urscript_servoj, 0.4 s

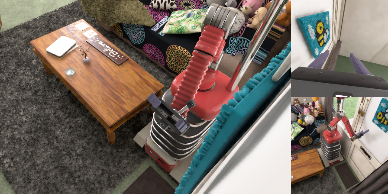R joints -17 24 110 2 -105 -17, 645 177 1358, 48 10 87, 0 -99 11, 90. Camera 955 357 1871, -47 -38 -80, -70 71 7
servoj([-0.2929, 0.4258, 1.9144, 0.0419, -1.8347, -0.3009])
rq_move(76)

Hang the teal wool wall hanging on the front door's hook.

halt
